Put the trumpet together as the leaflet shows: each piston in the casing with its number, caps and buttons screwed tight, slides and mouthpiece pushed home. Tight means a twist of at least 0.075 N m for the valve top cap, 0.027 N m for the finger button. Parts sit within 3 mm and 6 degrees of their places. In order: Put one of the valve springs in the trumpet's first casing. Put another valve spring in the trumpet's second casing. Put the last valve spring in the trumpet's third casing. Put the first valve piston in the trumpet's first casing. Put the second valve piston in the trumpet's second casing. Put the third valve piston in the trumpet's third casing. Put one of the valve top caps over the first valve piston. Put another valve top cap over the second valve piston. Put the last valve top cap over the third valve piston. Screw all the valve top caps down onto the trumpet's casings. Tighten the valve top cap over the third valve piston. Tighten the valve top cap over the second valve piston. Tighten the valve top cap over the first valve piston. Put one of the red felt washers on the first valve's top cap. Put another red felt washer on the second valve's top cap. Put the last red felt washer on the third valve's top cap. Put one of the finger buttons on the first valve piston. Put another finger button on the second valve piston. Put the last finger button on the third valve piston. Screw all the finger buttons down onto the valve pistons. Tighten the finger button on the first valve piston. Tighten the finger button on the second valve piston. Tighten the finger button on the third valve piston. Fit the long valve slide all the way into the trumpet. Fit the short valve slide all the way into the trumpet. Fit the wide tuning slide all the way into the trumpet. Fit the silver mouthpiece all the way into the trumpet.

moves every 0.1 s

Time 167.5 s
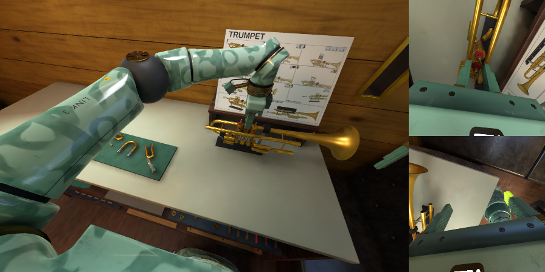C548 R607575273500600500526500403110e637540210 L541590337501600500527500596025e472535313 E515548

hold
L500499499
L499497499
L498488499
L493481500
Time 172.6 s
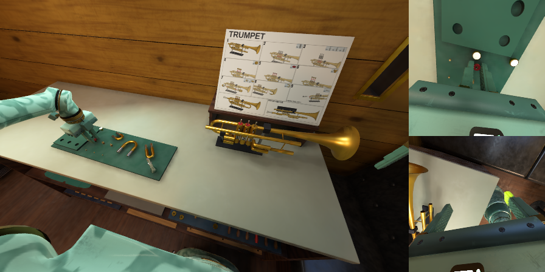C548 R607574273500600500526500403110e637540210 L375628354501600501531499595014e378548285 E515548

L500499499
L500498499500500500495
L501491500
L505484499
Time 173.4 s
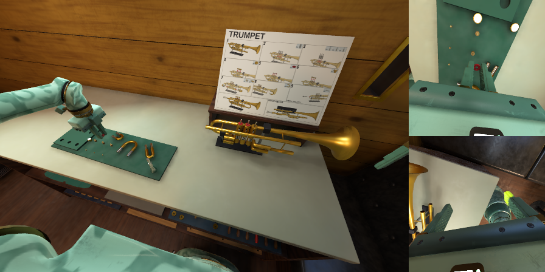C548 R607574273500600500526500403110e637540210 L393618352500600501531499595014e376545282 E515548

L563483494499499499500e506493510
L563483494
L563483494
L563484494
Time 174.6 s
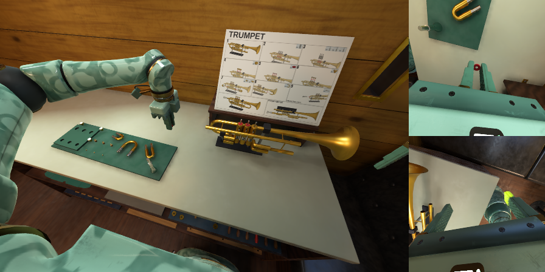C548 R607575273500600500526500403110e637540210 L470598344500600500529500596014e405539309 E515548

L561483494500499499500
L562483494
L562482494
L562482494
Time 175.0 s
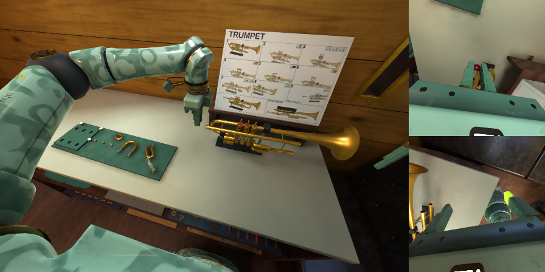C548 R607575273500600500526500403110e637540210 L497590341501600500528500596014e427535317 E515548

L562483494
L561483494
L561482495501499500500
L561483495
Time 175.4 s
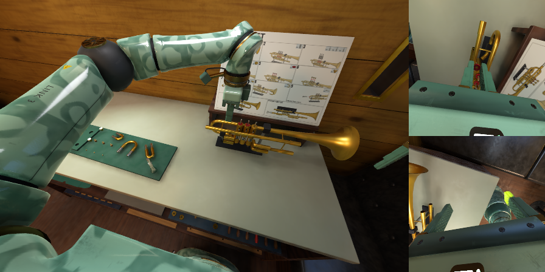C548 R607575273500600500526500403110e637540210 L527582337500600499527501596014e454531317 E515548

L562484494
L557488495
L537501497
L516514499
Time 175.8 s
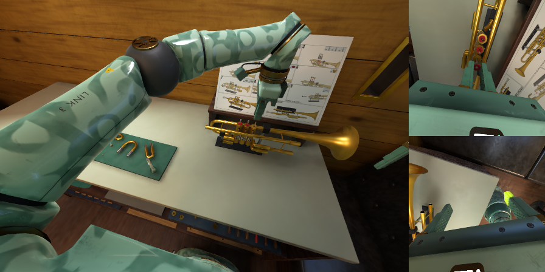C548 R606575273500600500526500403110e637540211 L547580335500600500527500596014e478528309 E515548

L503514501500500499500
L499505502
hold
hold
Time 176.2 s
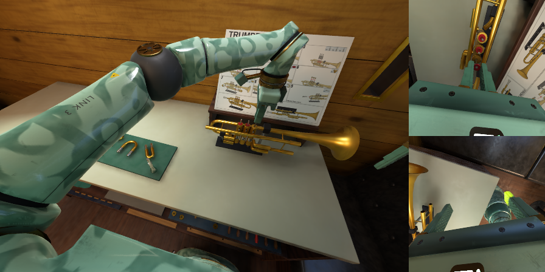C548 R607575273500600500526500403110e637540210 L548583335501600500527500596014e480530308 E515548

hold
hold
hold
L498500500
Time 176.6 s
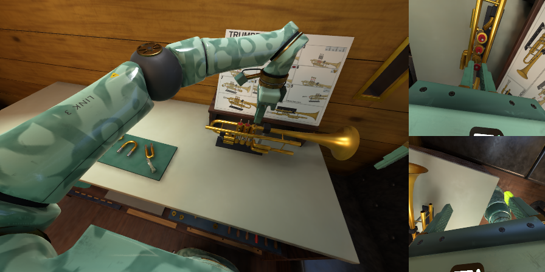C548 R607575273500600500526500403110e637540210 L548583335500600500527500596014e480530308 E515548

hold
hold
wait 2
L500500499
L500501498
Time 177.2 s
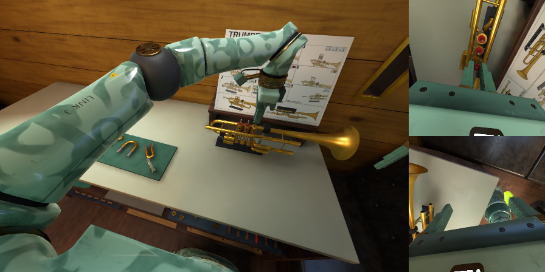C548 R607575273500600500526500403110e637540210 L547583335500600500527500596014e479531309 E515548

L500503499
L499503500
L499503499
L500504499
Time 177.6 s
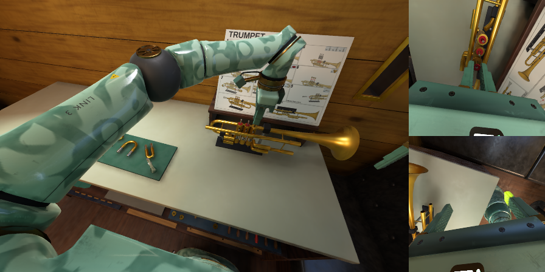C548 R607575273500600500526500403110e637540210 L547585335500600500527500596014e479531309 E515548

L500504500
L500504500
hold
hold
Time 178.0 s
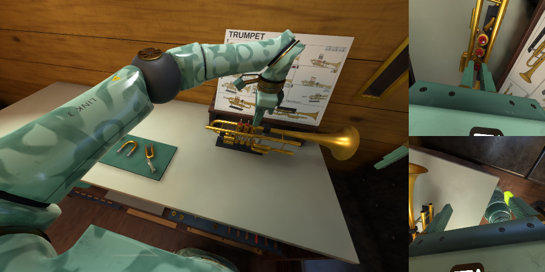C548 R607575273500600500526500403110e637540210 L547586335500600500527500596014e479532309 E515548

hold
hold
hold
L500499499
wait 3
L500504499
L500508499
L500509500
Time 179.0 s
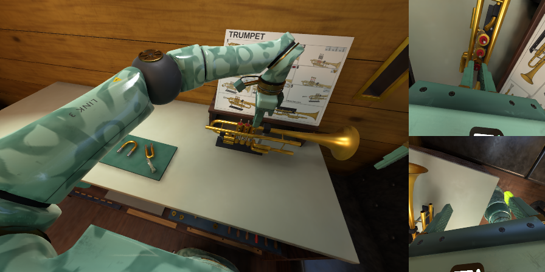C548 R607575273500600500526500403110e637540210 L548587335500600500527500596014e479533309 E515548

L499507500
L500504499
L500501499500500499511
hold
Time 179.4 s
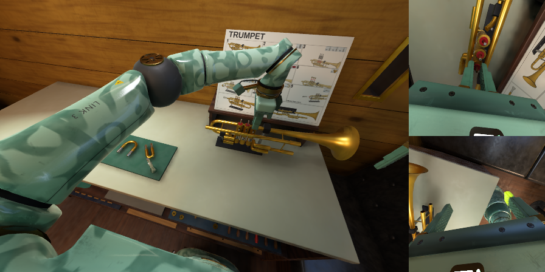C548 R607575273500600500526500403110e637540210 L548590335501600500527500596014e479535309 E515548

L500499500500500500500
hold
L499498500
L497489500
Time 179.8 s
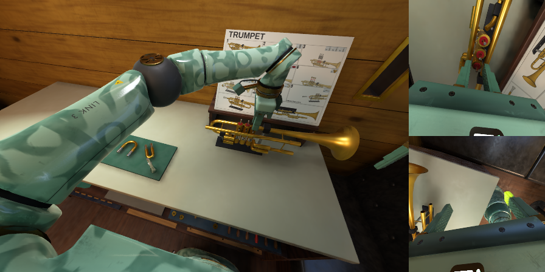C548 R607575273500600500526500403110e637540210 L548590335501600500527500596025e479534309 E515548

L492481501500498500500
L472488505500492500500
L450502510500485500500e446505521
L438510513500482500500e437511520
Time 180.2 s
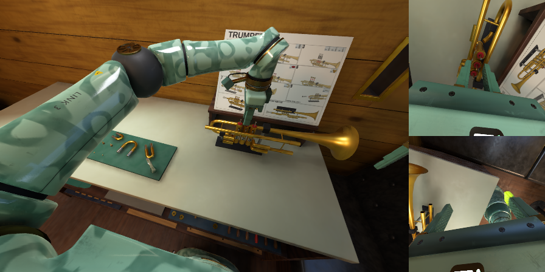C548 R607575273500600500526500403110e637540210 L536586338501600500516500599025e466533315 E515548

L436513513500482500500e437511514
L436513512499482500500e439511508
L436513511499482501500
L436513512499482501500
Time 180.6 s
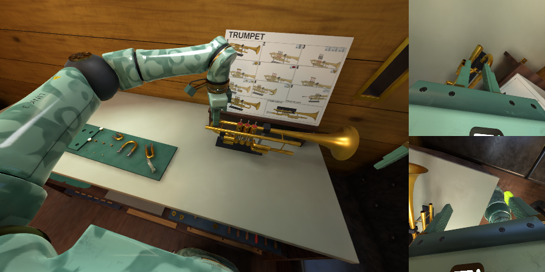C548 R607575273500600500526500403110e637540210 L509591344502600501489500599025e439537319 E515548

L436513513499481500500
L435513513499481500500
L435513512500482501500
L437513512500482501500
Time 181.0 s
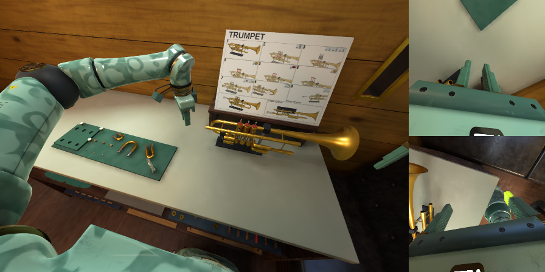C548 R607575273500600500526500403110e637540210 L485596349502600500466500594025e417541314 E515548

L438512512500482501500
L437512513499482500500
L437512512499482500500
L437512512500482501500
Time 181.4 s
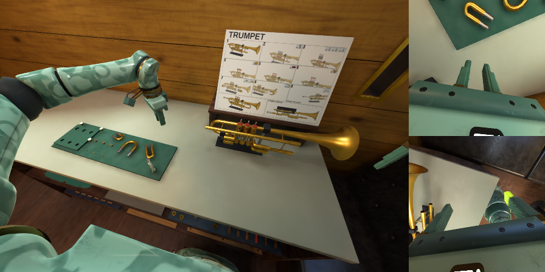C548 R607575273500600500526500403110e637540210 L455602356502600500439501579025e400543306 E515548

L438512512500482501500
L437512513500482500500
L437512513500482500500
L438512513501483501500
